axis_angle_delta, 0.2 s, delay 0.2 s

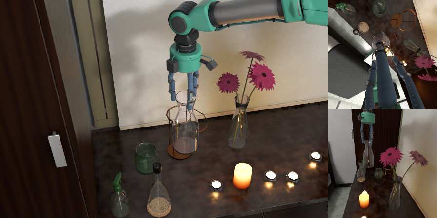R 553 -537 449, 0 1 -100, 0 -100 -1, 69. Camera 883 470 1293, -19 -74 -64, -96 27 -3

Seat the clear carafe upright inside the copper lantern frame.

position: -1.8 -9.0 3.1; rotation: -0.85 -0.49 -0.18 0.5; gripper: 5.9
